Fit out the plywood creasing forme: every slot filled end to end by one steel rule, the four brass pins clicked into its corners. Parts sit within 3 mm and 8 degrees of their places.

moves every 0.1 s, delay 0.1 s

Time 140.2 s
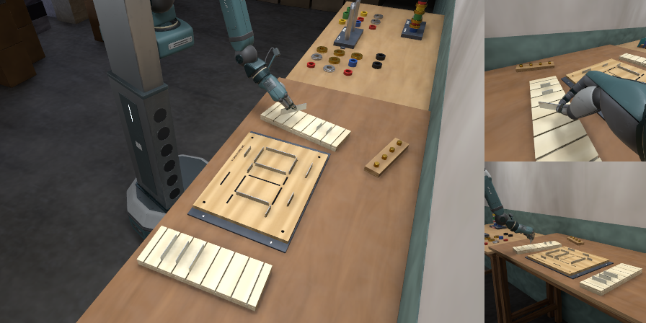C542 R542671517563577512520499402000t515541624i517553625m506545563e473553561

R500500500 B563496429
B564496427
B563496428
B558496434
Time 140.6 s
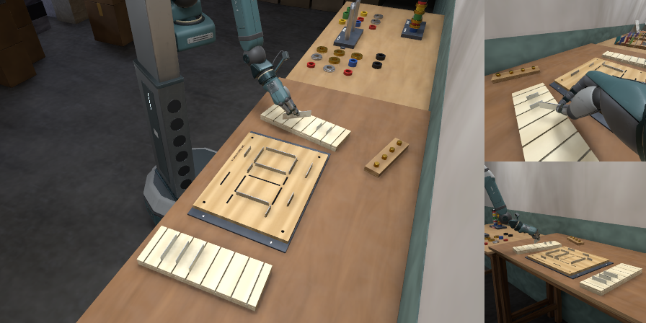C542 R544671508564577499499499400000t515541624i517553625m506545563e485553565

B551497441
B542498454
B531499466
R500499500 B518499480
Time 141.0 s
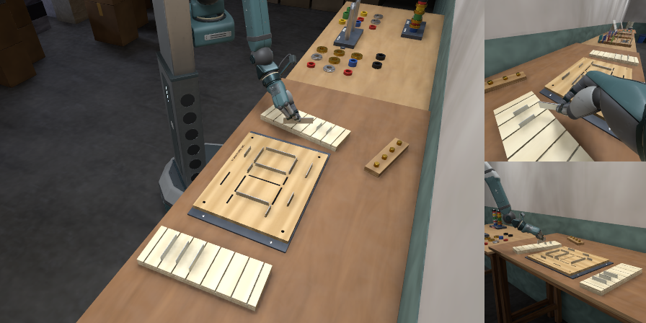C542 R544671499562577487480499402000t515541624i517553625m506545563e496553567

hold
R499499500
hold
hold
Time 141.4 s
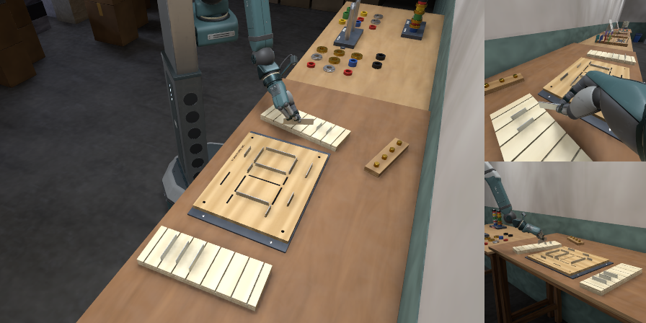C542 R544671498562577485478499402000t515541624i517553625m506545563e499553567

R497500493500502499500t503510496
R491500485500504499500
R485500475500506498500
R481501469500508497500
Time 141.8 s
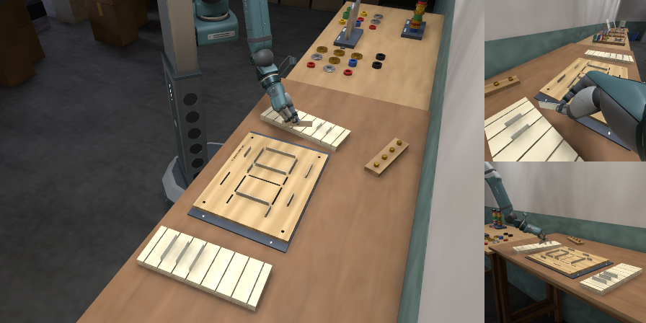C542 R542671494563576483474500403000t516541624i517553625m506545563e498553566

R478501462500509496500
R476500458499509496500
R474500457499509496500
R473500457499510496500
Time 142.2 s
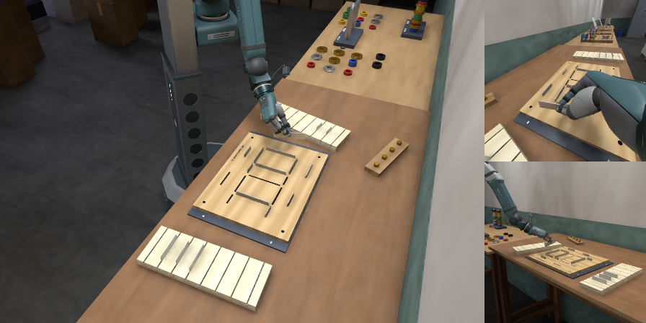C542 R533671477564572474462501408000t516541624i517553625m506545563e494558560

R473500457499509496500
R473501457499509496500
R474502457499509496500
R475502459499508496500
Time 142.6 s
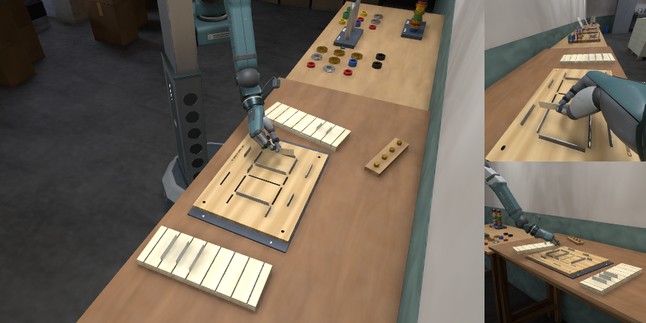C542 R523671458564568465450503413000t516541624i517553625m506545563e489565554

R478505465499507497500
R482509472499505498500
R487512482499503498500
R492512490499502499500
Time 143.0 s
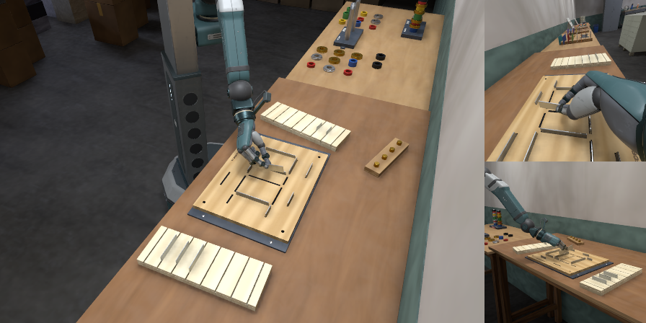C542 R515674444564565459443505418000t516541624i517553625m506545563e485574549

R496507496
hold
R499500500
hold
hold
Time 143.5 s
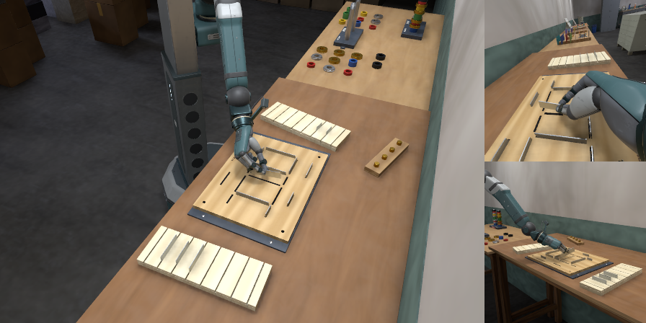C542 R514677442564565458442505419000t516541624i517553625m506545563e484579547

R499501500501500501500
R499501499501499502500
R499501499501499503500
R500502499502499503500
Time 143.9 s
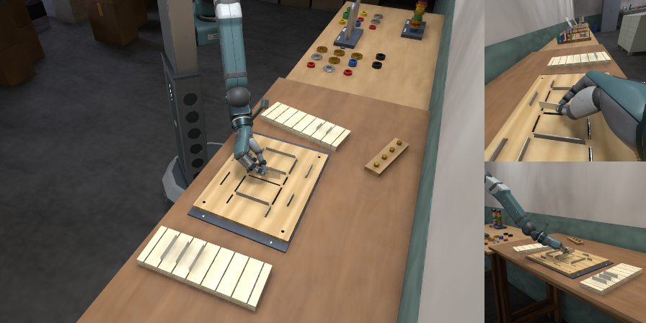C542 R514677442563566459443504418000t516541624i517553625m506545563e484579547

R500502500
R500503500
R500504500500500500500
R500505500
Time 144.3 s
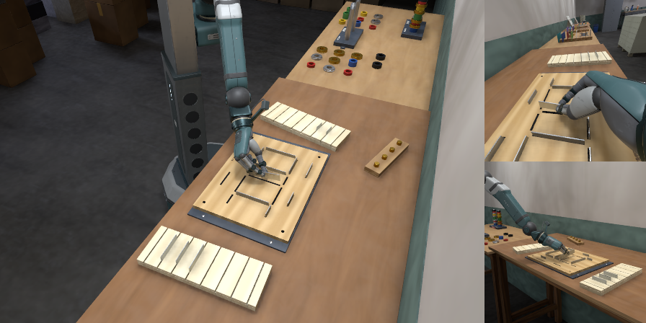C542 R513679442562568461443505418000t516541624i517553625m506545563e484579547

R500506501
R500507500
R500506500
R500504500
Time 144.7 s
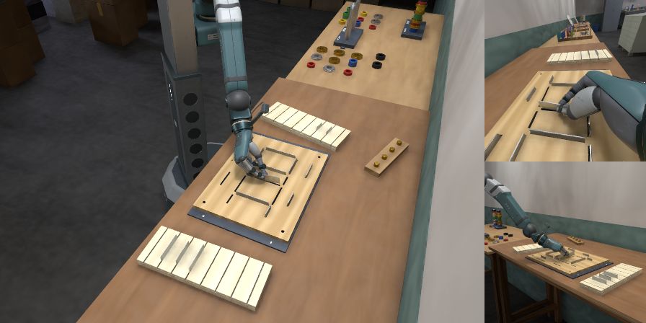C542 R513681442562568461444505418000t516541624i517553625m506545563e484581546

hold
hold
R500501500
R500502500
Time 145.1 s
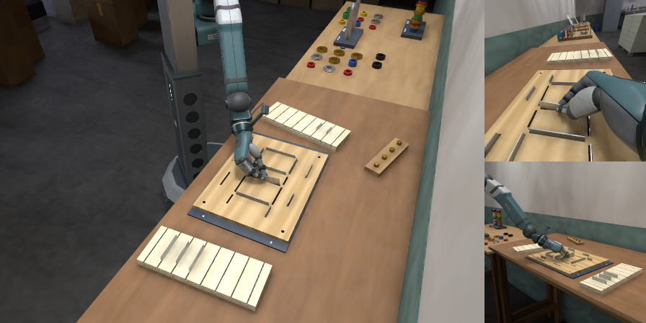C542 R513682442562568461444505418000t516541624i517553625m506545563e484582546

R500502500
hold
hold
hold
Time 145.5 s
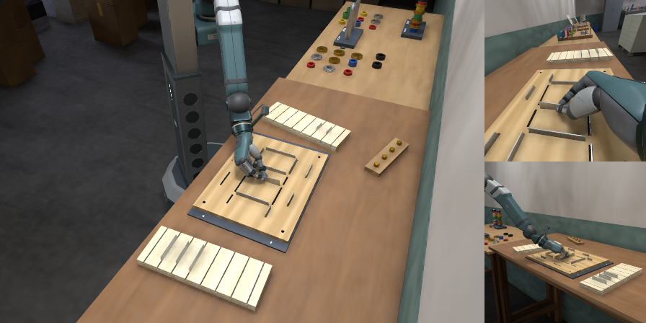C542 R514683442562568461444505418000t516541624i517553625m506545563e484583545

Rt501505498i500495498
R500499500t499500500i500499500
Rt500498500i500502500
Rt500496500i500504500
Ri500504500
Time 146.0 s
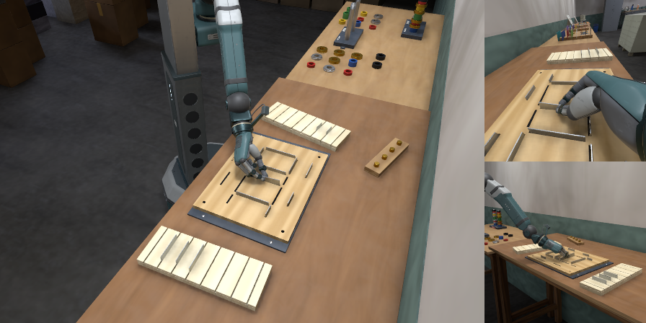C542 R514683442562568461444505418000t515539624i517555625m507545563e484583546

hold
Rt500497500i499502500m500499505
Rt500497500i499502500m500499504
Rm500499508
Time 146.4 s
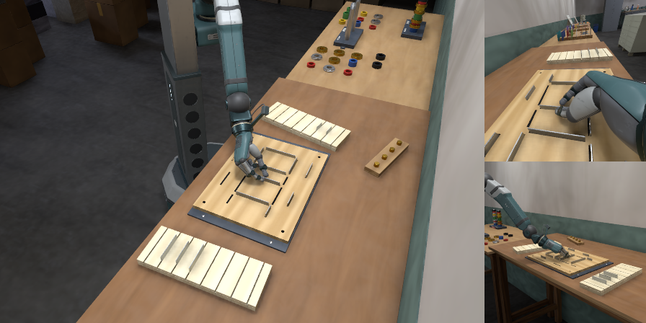C542 R513683442562568461444505418000t516536624i516558625m507545563e484583546

Ri500502501m500500505
R500497501
R500488501m500500502
R501479502500499501500m500500502
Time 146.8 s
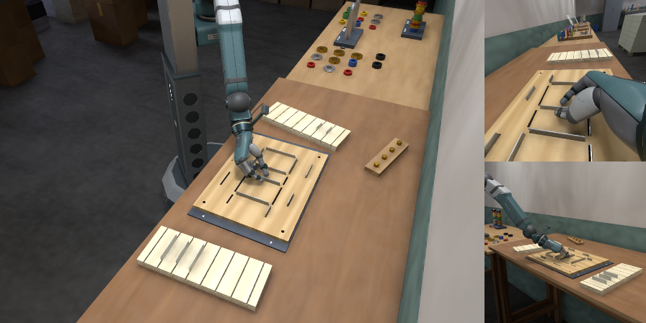C542 R513682442562568461444505418003t515534624i516561626m507544571e484582546

R506475507499495505500m500500502
R512476513499491509500m500500502
R517483517499489512500
R519492520499487513500
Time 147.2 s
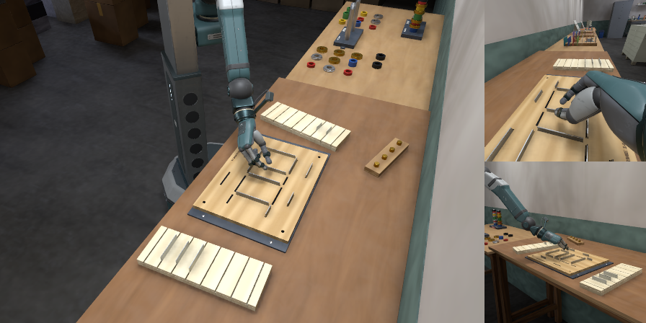C542 R516673445560572464449500414003t515534624i516561626m507544573e485573549

R519497520498487514500
R519498520498486513500
R520499520498486513500
R520500520498486513500
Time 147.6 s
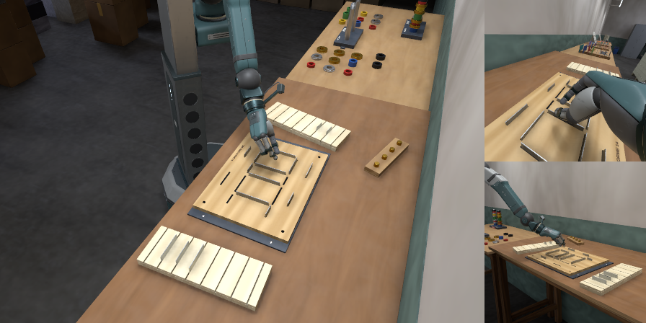C542 R524671455549583474470488405003t515534624i516561626m507544574e488567553

R520499520498486513500
R519499520498486512500
R519500521498486512500
R519499520497486512500
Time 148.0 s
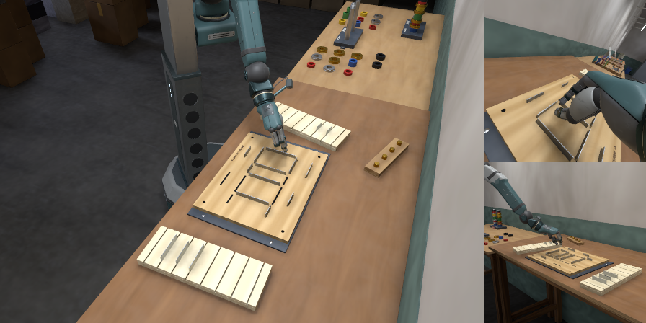C542 R530671463539590479490481402003t515534624i516561626m507544574e492563556

R519499520497486512500
R519499520497486512500
R519499520497486512500
R518500520497486512500
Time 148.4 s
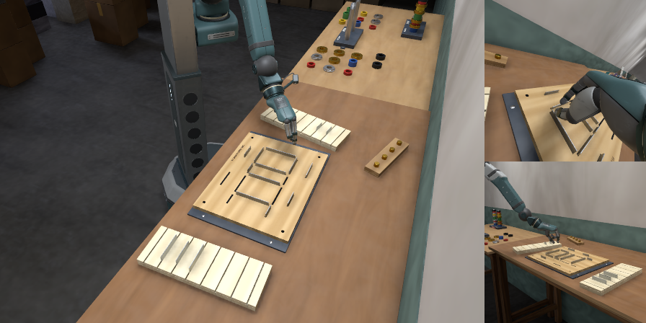C542 R538671472524595481518477404003t515534624i516561626m507544574e495560559

R519500520497486511500
R519500521497486511500
R519500521496485511500
R518499520496485511500
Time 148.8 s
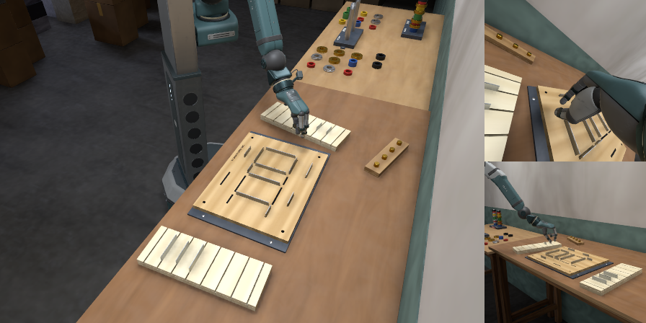C542 R545671481512597480542477412003t515534624i516561626m507544574e499557563

R518500520496485511500
R518500520496485511500
R518500521495485511500
R518500521495485510500
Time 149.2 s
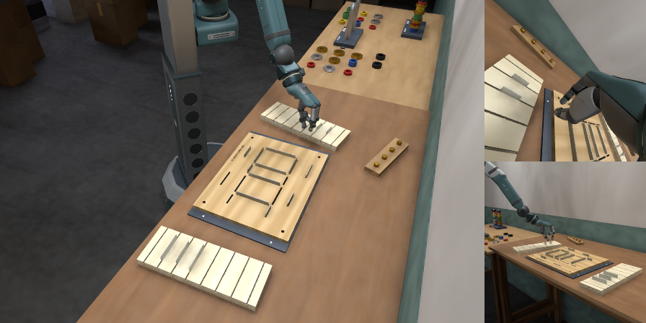C542 R552671489500597475564480425003t515534624i516561626m507544574e503555567

R517500520495485510500
R517501520495485510500
R517502521495485510500
R517503520495486509500
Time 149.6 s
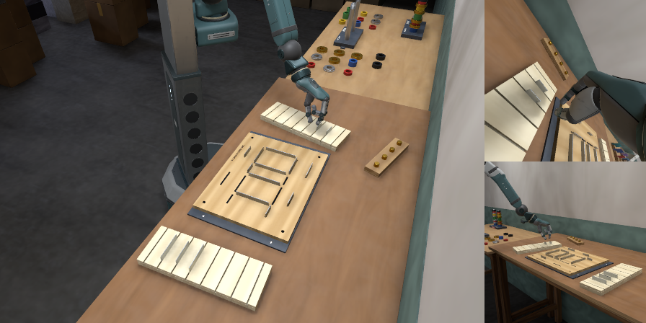C542 R559671497493594466581486443003t515534624i516561626m507544574e506554571

R515505518496487508500
R512507515496489507500
R509510511497492505500
R506512507499495503500
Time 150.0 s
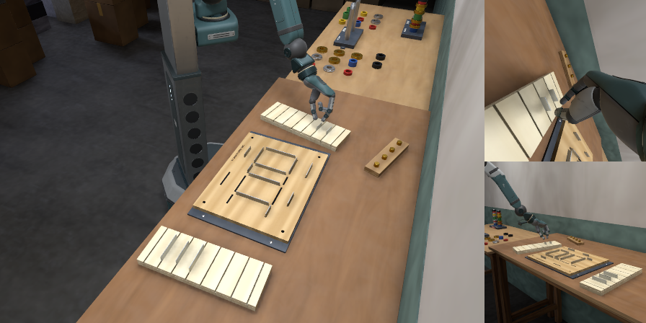C542 R564673503489591459591492458003t515534624i516561626m507544574e510554573

R503509504
hold
hold
hold
hold
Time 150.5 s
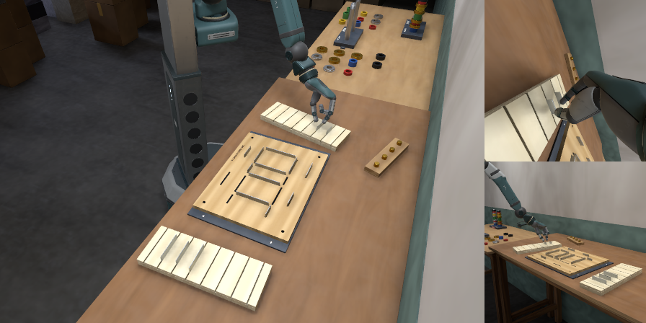C542 R565676505488590458593494462003t515534624i516561626m507544574e512556573

R500505499
R500511499
R500512500
R500509500
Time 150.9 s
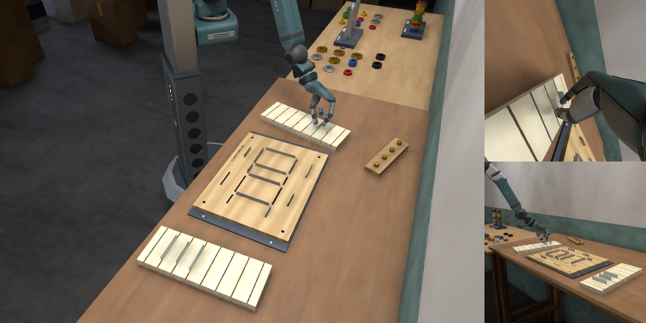C542 R565679505488590458592494462003t515534624i516561626m507544574e513557572

R500506500
R500502500
hold
Rt499503501i500494500
hold
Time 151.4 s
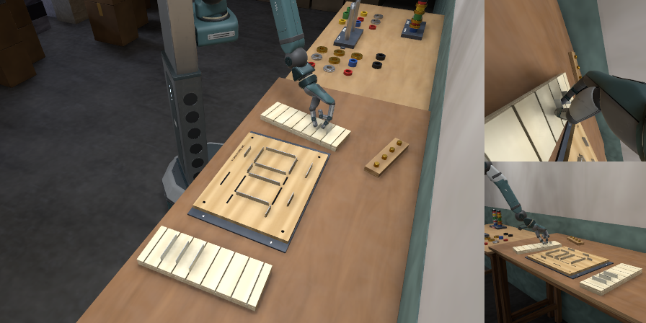C542 R565681505488590458592494462003t515534624i516561626m507544574e514559571

Rt500504500i501493499
Rt500506499i501494499
Rt500506500
Rt500501500i500499500
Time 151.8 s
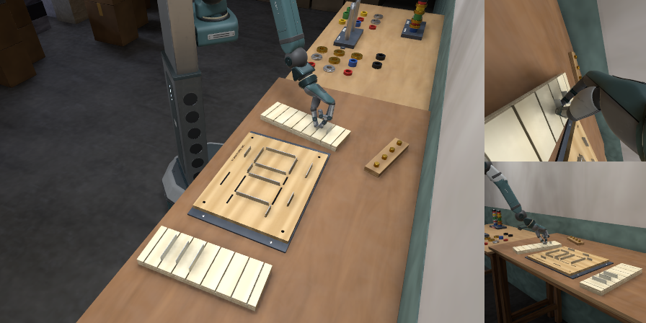C542 R565681505488590458592494462000t515537625i516554626m507544574e514559571

Rt501503498i501495498
Rt501508496i501490496m500500497
Rt501511496i502488495
R500498500i502490496m500500497
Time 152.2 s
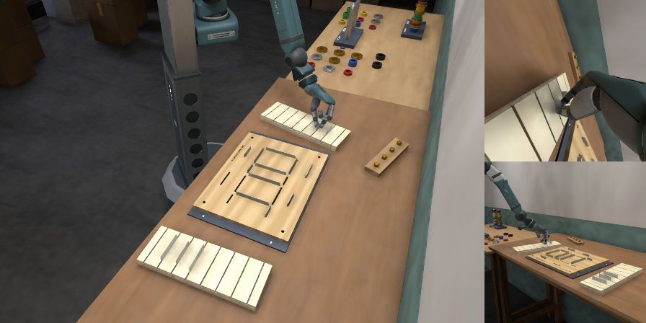C542 R565681505488590458592494462000t515539624i517552625m507544573e514559571

R500490500i502490496m500500497
R500482500m500500497
R500477501m500500497
R500476501m500500497
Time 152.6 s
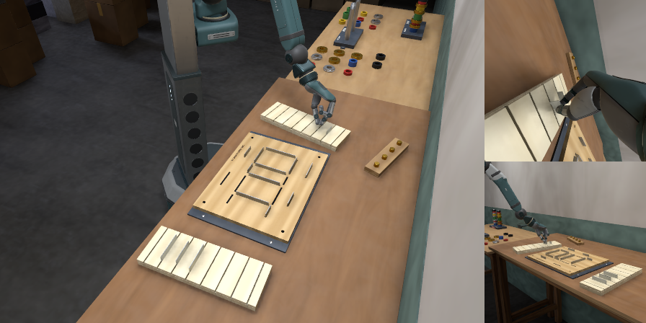C542 R565677505488590458592494462000t515540624i517552625m507544569e512557572

R499485500
Rm500500497
hold
hold
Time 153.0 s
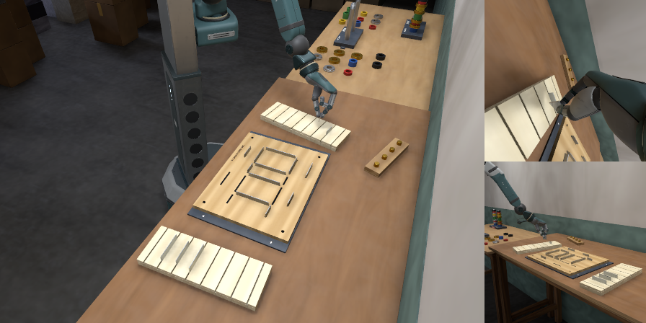C542 R565671505488590458592494462000t515540624i517552625m507544566e510552575

Rt502509497m500501498 B500500501
B496500506
B489500515
B481500523
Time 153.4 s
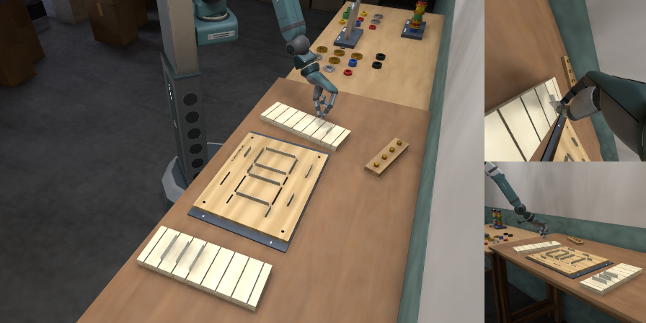C542 R567671507489590458593494464000t515540624i517552625m507545563e510552575

R499499500 B473500529
B466499536
B459499545
R500499501 B454499553
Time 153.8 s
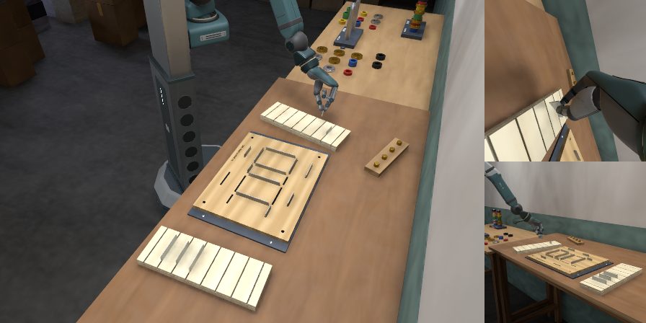C542 R569671517495590457597494476000t515540624i517552625m507545563e505552578

B449499561
B446498568
B443498573
B442497576
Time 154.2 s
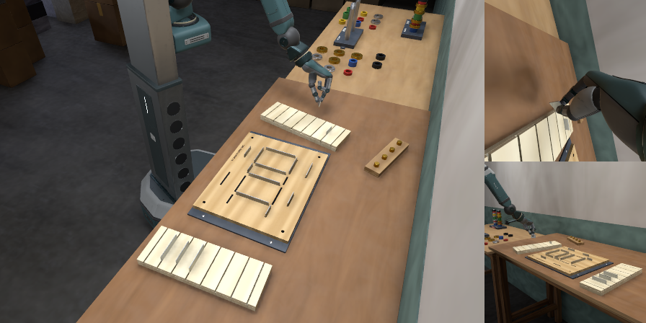C542 R568671529502590456600494493000t515540624i517552625m507545563e493552578

B442497579
B443497578
R501501501 B444497575
Rt503510497 B447497572
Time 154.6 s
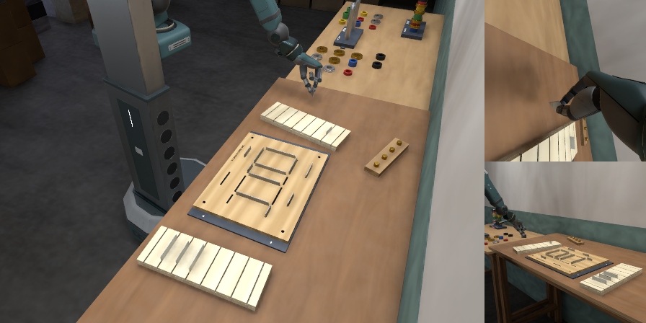C542 R563671546512590458598494517000t515540624i517552625m507545563e480552577

B452498567
B457498559
B463499552
R500500500 B470499543
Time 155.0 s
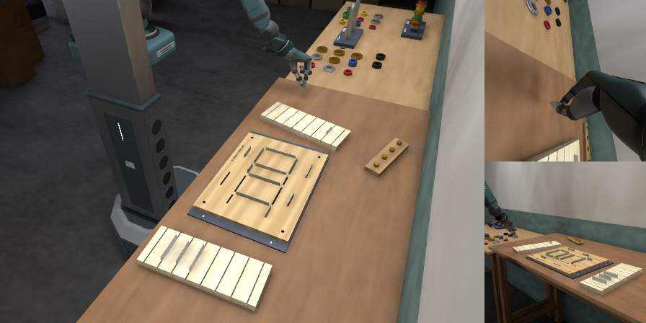C542 R557671560520590461593494536000t515540624i517552625m507545563e469552573

B477499534
R501500500 B484500523
B492500511
R500500499 B498500501
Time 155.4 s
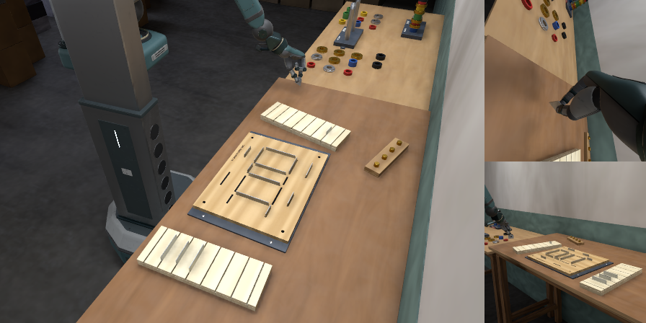C542 R553671566524590464589494545000t515540624i517552625m507545563e464552570

B501500493
B501500483
B500500474
R500500499 B500500465
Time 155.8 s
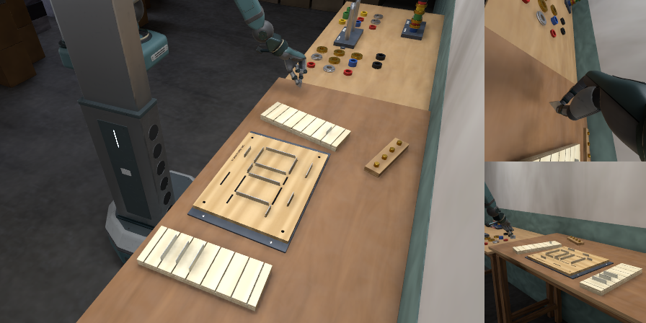C542 R553671560523590463591494542000t515540624i517552625m507545563e464552568

B500500456
B500500448
R500500499 B500500441
B500500436
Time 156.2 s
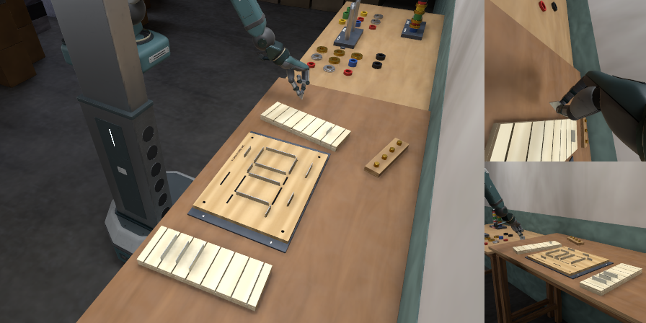C542 R552671538518590460595494529000t515540624i517552625m507545563e465552559

B500500431
B500500425
B500500421
R500500499500500500500 B500500419
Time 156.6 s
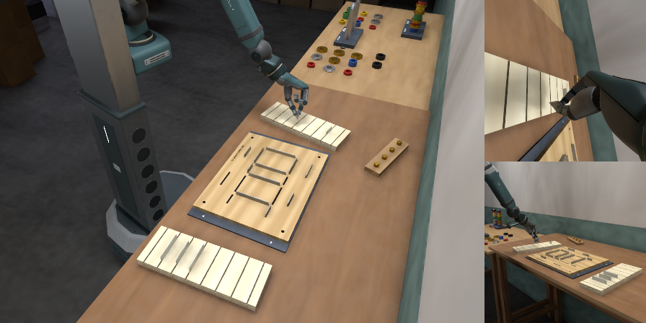C542 R544671504509590457600494508000t515540624i517552625m507545563e464552544

B500500418
B499500417
B499500416
B500500417
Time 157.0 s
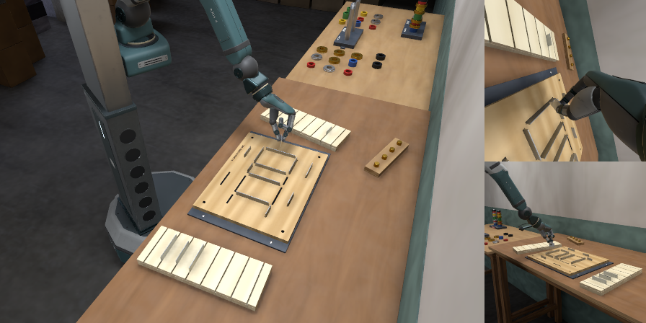C542 R529671473499590456599494487000t515540624i517552625m507545563e459552527

B500500420
B500500424
B500500428
B500500433
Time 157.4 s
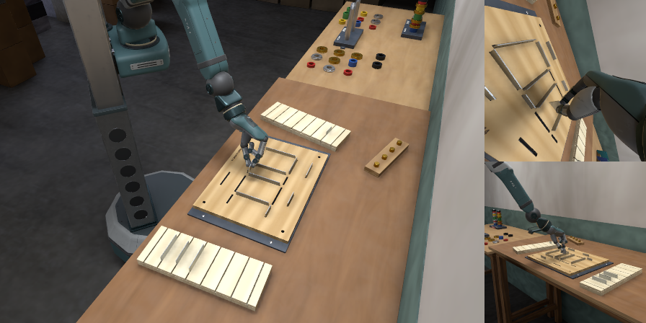C542 R502671440488590458592494461000t515540624i517552625m507545563e449552512

B500500439
R500499501 B500500445
Rt504510496 B500500453
B499500461
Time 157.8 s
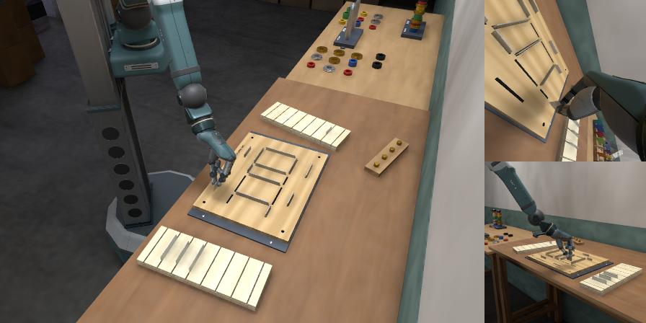C542 R479671423480590461584494445000t515540624i517552625m507545563e440552503

R500500500 B499500469
R500500500 B500500477
B500500486
R502500501
